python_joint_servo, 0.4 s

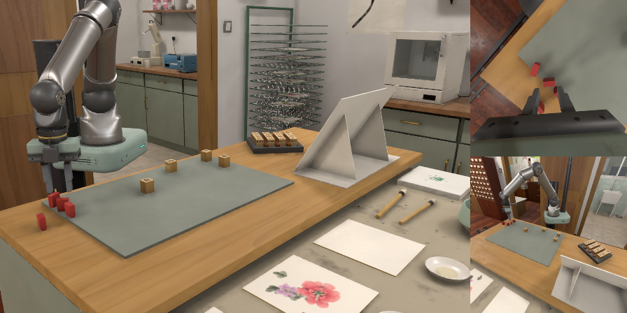R joints 47 36 -33 101 25 50 -24, 204 -494 76, 1 0 -100, 92 38 1, 35. Torso joints 511. Base. Camera 835 -1341 468, -21 93 -30, 98 22 1
arm.servo_j([0.817, 0.620, -0.584, 1.770, 0.437, 0.880, -0.424])
arm.gripper.move(0.035)
torso.move(0.511)
base.move(0.000, 0.000, 0.000)

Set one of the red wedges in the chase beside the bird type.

arm.servo_j([0.824, 0.641, -0.568, 1.784, 0.453, 0.845, -0.433])
arm.gripper.move(0.042)
